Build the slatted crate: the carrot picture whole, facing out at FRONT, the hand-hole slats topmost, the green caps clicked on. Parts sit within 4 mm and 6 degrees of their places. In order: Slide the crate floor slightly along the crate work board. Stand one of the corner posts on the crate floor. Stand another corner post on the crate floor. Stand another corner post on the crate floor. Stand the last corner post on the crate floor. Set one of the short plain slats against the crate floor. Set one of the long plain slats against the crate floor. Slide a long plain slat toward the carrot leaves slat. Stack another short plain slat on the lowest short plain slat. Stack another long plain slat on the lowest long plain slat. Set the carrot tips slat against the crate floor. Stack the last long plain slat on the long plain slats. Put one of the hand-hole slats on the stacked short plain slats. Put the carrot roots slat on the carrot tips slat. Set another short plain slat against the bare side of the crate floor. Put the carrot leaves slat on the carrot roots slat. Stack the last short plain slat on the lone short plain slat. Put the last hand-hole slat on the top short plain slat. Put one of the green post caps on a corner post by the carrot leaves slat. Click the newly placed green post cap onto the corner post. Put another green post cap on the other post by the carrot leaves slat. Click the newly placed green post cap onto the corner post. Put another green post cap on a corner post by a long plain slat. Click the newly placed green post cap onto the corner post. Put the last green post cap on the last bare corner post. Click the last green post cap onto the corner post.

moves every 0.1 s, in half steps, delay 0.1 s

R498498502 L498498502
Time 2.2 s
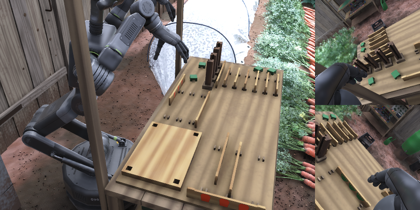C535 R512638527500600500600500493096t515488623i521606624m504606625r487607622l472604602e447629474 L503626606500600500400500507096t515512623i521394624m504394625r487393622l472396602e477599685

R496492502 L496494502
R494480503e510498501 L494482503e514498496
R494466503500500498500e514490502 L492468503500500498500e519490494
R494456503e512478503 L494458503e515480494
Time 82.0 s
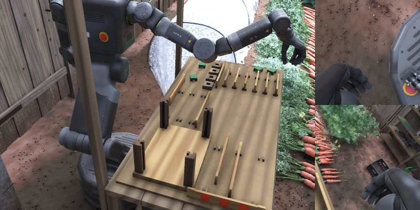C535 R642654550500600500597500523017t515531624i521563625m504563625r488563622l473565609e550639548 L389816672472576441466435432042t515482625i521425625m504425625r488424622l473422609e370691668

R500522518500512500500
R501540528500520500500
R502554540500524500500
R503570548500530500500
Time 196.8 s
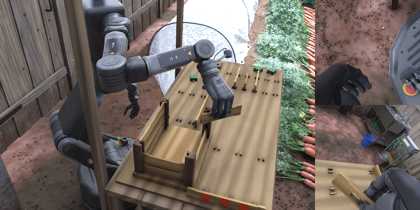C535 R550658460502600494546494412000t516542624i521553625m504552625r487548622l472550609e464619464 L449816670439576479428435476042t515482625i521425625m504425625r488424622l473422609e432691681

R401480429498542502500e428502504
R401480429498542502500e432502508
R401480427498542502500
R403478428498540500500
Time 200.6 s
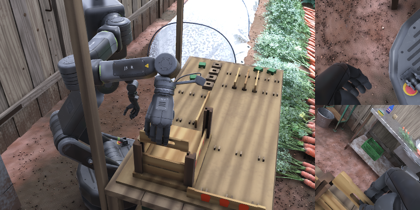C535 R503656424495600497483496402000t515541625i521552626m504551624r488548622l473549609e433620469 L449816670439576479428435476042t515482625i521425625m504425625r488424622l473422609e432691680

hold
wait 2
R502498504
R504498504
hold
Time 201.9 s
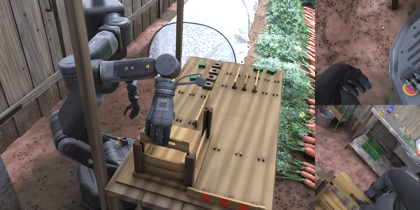C535 R503656424495600497483496401000t515541625i521552626m504551624r487548622l472549609e434620469 L449816670439576479428435476042t515482625i521425625m504425625r488424622l473422609e432691680

R502510504
R502512504
R502510504
R500506502
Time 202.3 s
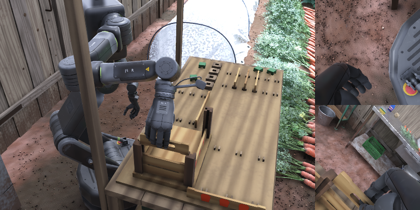C535 R503659425495600498483497401000t515541625i521552626m504551624r487548622l472549609e434621469 L449816670439576479428435476042t515482625i521425625m504425625r488424622l473422609e432691680

hold
hold
hold
R500514504
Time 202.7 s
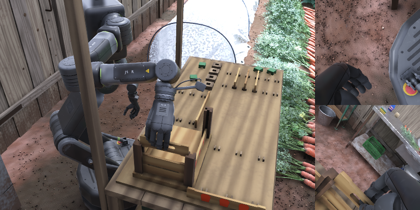C535 R503660424495600498483497401000t515541625i521552626m504551624r487548622l472549609e433621469 L449816670439576479428435476042t515482625i521425625m504425625r488424622l473422609e432691680

R500532504
R500538502
R502532502t500505498i500497499r501499500
R502518502498502500500t500502499i500499499r500499500
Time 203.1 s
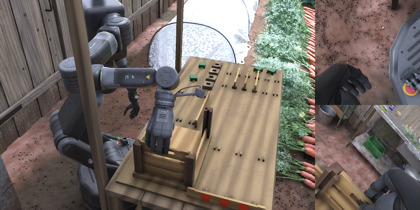C535 R503667424495600498483497401000t515541625i521552626m504551624r487548622l472549609e433623469 L449816670439576479428435476042t515482625i521425625m504425625r488424622l473422609e432691680

Rt500499500i500501500m500501500r500501500l500501500
Rt500499500i500502500m500502500r500502500
Rt500498500i500502500m500503500r500503500l500503500
Rt500497500i500503500m500503500r500503500l500503500
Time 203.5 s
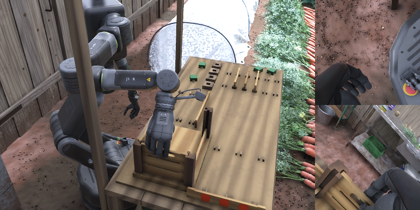C535 R503668424495600497482496402000t515539624i521554626m504552624r487549622l473550609e433623469 L449816670439576479428435476042t515482625i521425625m504425625r488424622l473422609e432691680

Rt500494500i500507500m500506500r500507500l500507500
Rt500493500i500508500m500508501r500512500l500509500
Rr500510500l499508500
Rl500508500
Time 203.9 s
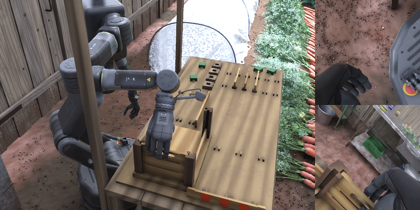C535 R503668424495600497482497402012t515533624i521561625m504560625r487559622l473559609e433623469 L449816670439576479428435476042t515482625i521425625m504425625r488424622l473422609e432691680

Rr501502500
hold
hold
hold
R500482504
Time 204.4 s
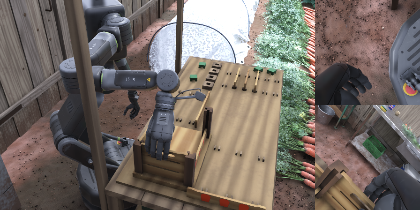C535 R503668424495600497482497402016t515532624i521563625m504562625r488562622l473565609e433623469 L449816670439576479428435476042t515482625i521425625m504425625r488424622l473422609e432691680

R500464504e500498500
R500446502
R504438502m500501500r500501500
R517446494
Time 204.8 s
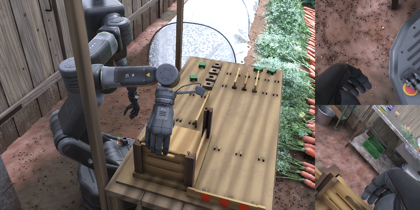C535 R503662424495600497482497402016t515532624i521563625m504562625r488562622l473565609e433622469 L449816670439576479428435476042t515482625i521425625m504425625r488424622l473422609e432691680

R533464486
R553482472502500500500
R572492462502500498500
R589496454500500496500
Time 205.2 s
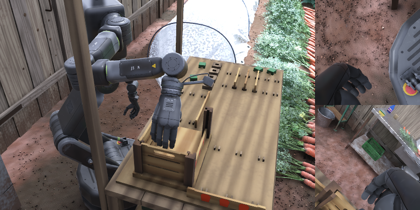C535 R510654421495600498482497402016t515531624i521563625m504563625r488563622l473565609e441619467 L449816670439576479428435476042t515482625i521425625m504425625r488424622l473422609e432691680

R599496449500500496500
R601500446500500496500
R599508447500500496500
R589528452500500496500
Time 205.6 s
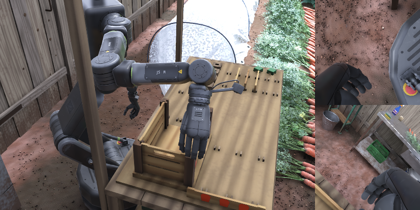C535 R530654409497600500482500402016t515531624i521563625m504563625r488563622l473565609e463617464 L449816670439576479428435476042t515482625i521425625m504425625r488424622l473422609e432691680

R576548459
R553568472498502496500
R534580484
R517580490498500498500
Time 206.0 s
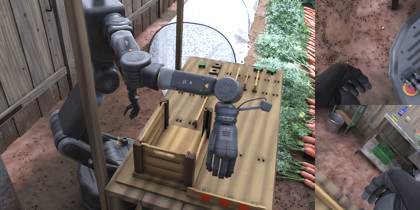C535 R547664400499600501482501402016t515531624i521563625m504563625r488563622l473565609e484617467 L449816670439576479428435476042t515482625i521425625m504425625r488424622l473422609e432691681

R506572497
R500554502
R500534502
R500514504
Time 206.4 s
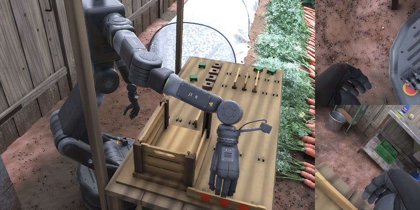C535 R549681398500600500482500402016t515531624i521563625m504563625r488563622l473565609e489618469 L449816670439576479428435476042t515482625i521425625m504425625r488424622l473422609e432691681

R500502504
hold
hold
R500508504
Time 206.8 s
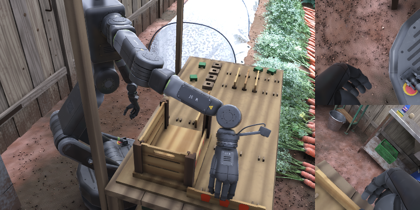C535 R549683398500600500482500402016t515531624i521563625m504563625r488563622l473565609e490618469 L449816670439576479428435476042t515482625i521425625m504425625r488424622l473422609e432691681

R500520504
R500530504
R500536504t500501500i500498500m500498500r500498500l500498500
R500532504t500505499i500498499m500499500
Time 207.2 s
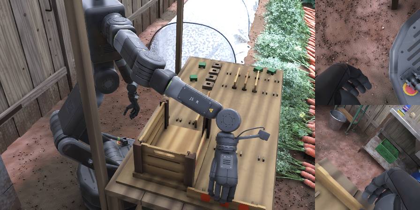C535 R549687398500600500482500402016t515531624i521563625m504563625r488563622l473565609e491619470 L449816670439576479428435476042t515482625i521425625m504425625r488424622l473422609e432691681

R498520502t500501500i500498500m500499500
R500508502
hold
hold
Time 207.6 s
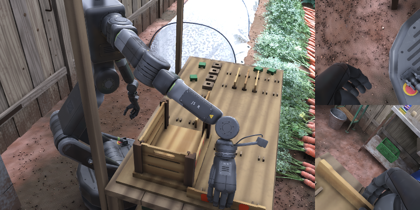C535 R549693398500600500482500402013t515533624i521561625m504561625r488561622l473563609e494619471 L449816670439576479428435476042t515482625i521425625m504425625r488424622l473422609e432691681

Rt500502500i500497500m500498500r500497500l500498500
Rt500504500i500495500m500496500r500495500l500496500
Rt500505500i500495500m500495500r500495500
Rt500505500i500494500m500495500r500494500l500496500
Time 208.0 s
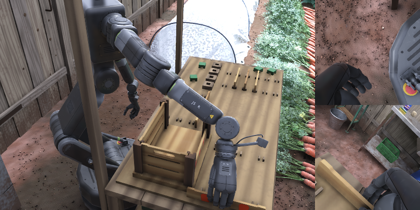C535 R549693398500600500482500402008t515535624i521557626m504559625r488558622l473560609e494619471 L449816670439576479428435476042t515482625i521425625m504425625r488424622l473422609e432691681

Rt500499500i500499500m500495500r500494500l500496500
Rm500495500l500496500
Rt500503499i500496499m500499500r500496500l500495500
Rt500511497i500493498r500497500l500494500
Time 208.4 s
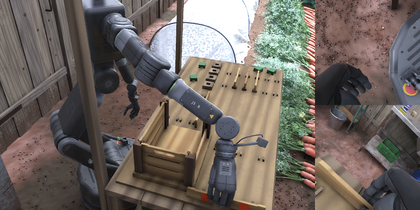C535 R549693398500600500482500402006t515534625i521556626m504553626r488552622l472556609e494619471 L449816670439576479428435476042t515482625i521425625m504425625r488424622l473422609e432691681

Rt501516495i500491497m500500499
Rt501518494i499490496m500498498r500497498
Rr500496498
hold
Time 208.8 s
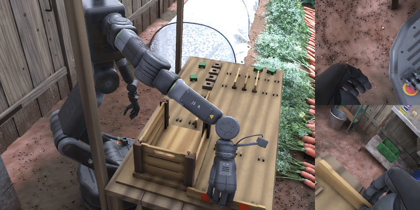C535 R549693398500600500482500402003t515536624i521555626m504554625r487551622l472550609e494619471 L449816670439576479428435476042t515482625i521425625m504425625r488424622l473422609e432691681

hold
hold
R498496504
hold
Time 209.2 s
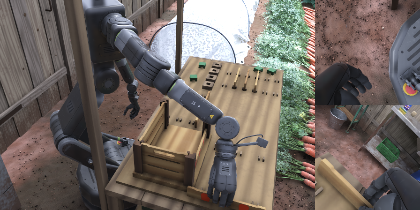C535 R549693398500600500482500402003t515536624i521556626m504554624r487550622l472550609e494619471 L449816670439576479428435476042t515482625i521425625m504425625r488424622l473422609e432691681

R498496504
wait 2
R500496504
R500492504
R500480504
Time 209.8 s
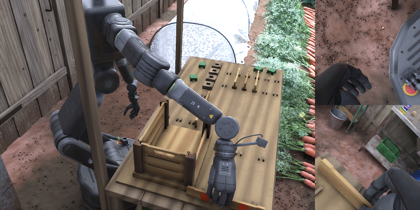C535 R548693398500600500482500402003t515536624i521556626m504554624r487550622l472550609e494619471 L449816670439576479428435476042t515482625i521425625m504425625r488424622l473422609e432691681

R500464504
R500444504
R501428506500498500500
R506422513500488500500e466498486
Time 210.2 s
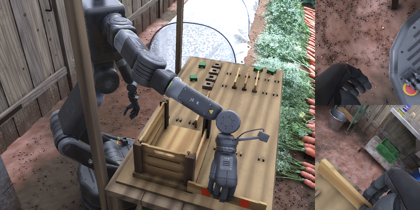C535 R549686398500600500482500402003t515536624i521556626m504554624r487550622l472550609e490618469 L449816670439576479428435476042t515482625i521425625m504425625r488424622l473422609e432691681

R512420521500478500500t500516495i500489496m500499500r501496498e462504488
R519432530500462500500
R527446541500448500500
R527458545500444500500
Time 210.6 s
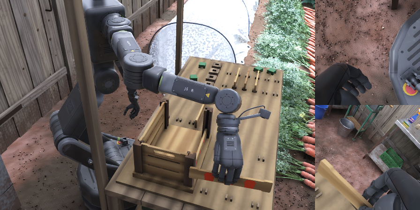C535 R551670402500600500498500400003t515536625i521556626m504554625r487550622l472550609e482618467 L449816670439576479428435476042t515482625i521425625m504425625r488424622l473422609e432691681

R526462549500442500500
R516464553500442500500
R506464556500440500500
R493464559500442500500
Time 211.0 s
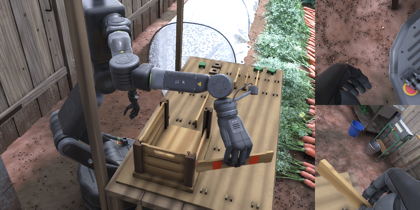C535 R556662412500600500540500409003t515536625i522556626m504554625r487550622l472550609e472618465 L449816670439576479428435476042t515482625i521425625m504425625r488424622l473422609e432691681

R479464565502442500500e439514497
R460466571502442500500e430518500
R446466576502442500500e422518503
R438466579502444500500e424516506
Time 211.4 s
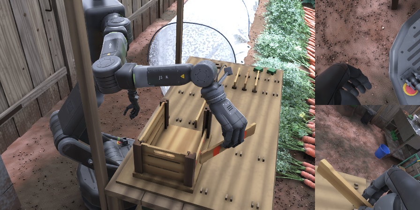C535 R551654426500600500576500435003t515536625i522556626m504554625r487550622l472550609e459620464 L449816670439576479428435476042t515482625i521425625m504425625r488424622l473422609e432691681

R442466575502446500500e435516509
R449472564502454502500e451516510
R460484553502462502500
R472504539502474502500
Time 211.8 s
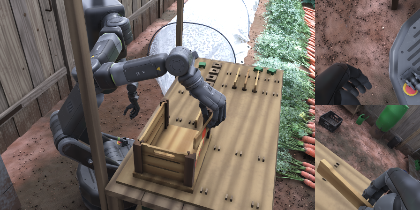C535 R539648441500600500595500469003t515536625i522556626m504554625r487550622l472550609e444624466 L449816670439576479428435476042t515482625i521425625m504425625r488424622l473422609e432691680

R483522524502484502500
R493530513
R499530506500498500500
R500518504t499516494i499488495
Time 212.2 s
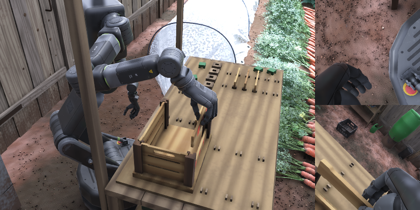C535 R534651446500600501598500482003t515536625i522556626m504554625r487550622l472550609e439627468 L449816670439576479428435476042t515482625i521425625m504425625r488424622l473422609e433691680

R500506502
hold
hold
hold
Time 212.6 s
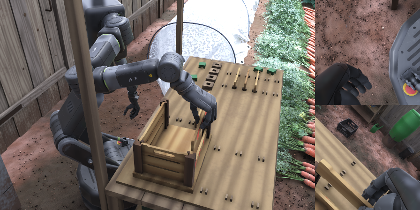C535 R534654446500600500598500483003t515536625i522555626m504554625r487550622l472550609e439627468 L449816670439576479428435476042t515482625i521425625m504425625r488424622l473422609e433691680

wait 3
R502498502
hold
hold
Rr502495498
R502498504500500502500
R502502504500502504500
R502506504502504504500
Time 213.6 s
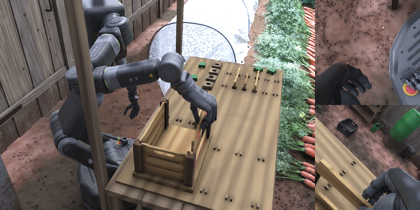C535 R534654446499600501598501482003t515536625i522555626m504554625r488550622l472550609e439627468 L449816670439576479428435476042t515482625i521425625m504425625r488424622l473422609e433691680

R502510504
R502512504
R500512504
R500508504
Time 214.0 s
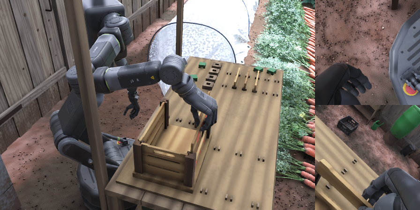C535 R534657446498600502598503481003t515536625i522555626m504554625r488550622l472550609e439627468 L449816670439576479428435476042t515482625i521425625m504425625r488424622l473422609e433691680

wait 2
R500498502
hold
R500506502
R502518504
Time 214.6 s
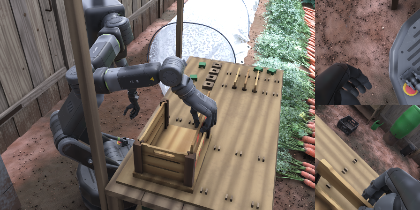C535 R534658446498600502598503481003t515536625i522555626m504554625r488550622l472550609e439628468 L449816670439576479428435476042t515482625i521425625m504425625r488424622l473422609e433691680

R502534504498500500500
R500548502e492520505
R500556502e491526507
R500556502
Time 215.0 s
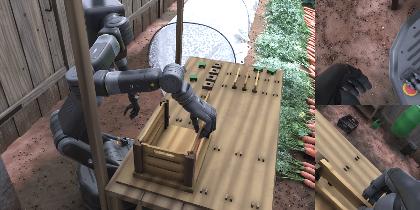C535 R534666446498600501598503481003t515536625i522555626m504554625r488550622l472550609e438630468 L449816670439576479428435476042t515482625i521425625m504425625r488424622l473422609e432691681

R500546502
R500534504
R500518504t499508498i499494498r500498499
Rt500501500i500499500m500499500r500499500
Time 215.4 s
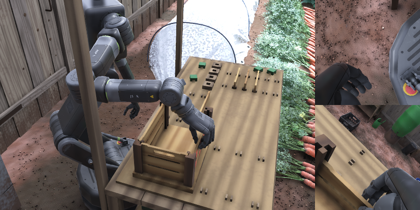C535 R534677446498600501598503481003t515536625i522555626m504554625r488550622l472550609e437633469 L449816670439576479428435476042t515482625i521425625m504425625r488424622l473422609e432691681

R502500502t500499500i500501500m500501500r500501500l500501500
R502500502t500499500i500502500m500502500r500502500l500502500
Rt500498500i500502500m500503500r500503500l500503500
Rt500498500i500503500m500504500r500503500l500504500
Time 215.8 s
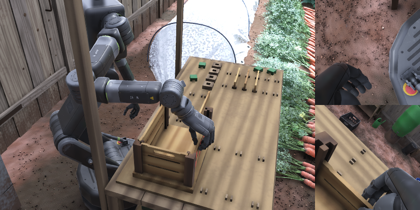C535 R534678446498600501598503481007t515534625i522557626m504555625r488551622l473551609e437633469 L449816670439576479428435476042t515482625i521425625m504425625r488424622l473422609e432691681

Rt500496499i500505499m500506500r500509500l501507500
Rt500498499r500509499l500509500
Rr500508499l499508500
Ri499501500l499506500
